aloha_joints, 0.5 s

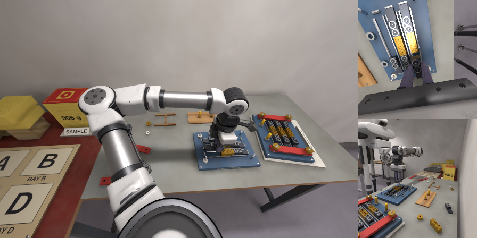R joints -31 101 82 131 76 89 -5, 528 -212 90, 0 0 -100, -100 9 0, 20. Torso joints 608. Base. Camera 250 -12 551, 70 -11 -71, -15 -99 0
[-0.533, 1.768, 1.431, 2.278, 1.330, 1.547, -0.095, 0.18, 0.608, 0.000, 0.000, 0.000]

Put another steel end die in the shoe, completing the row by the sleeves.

[-0.527, 1.754, 1.477, 2.285, 1.371, 1.528, -0.104, 0.11, 0.608, 0.000, 0.000, 0.000]
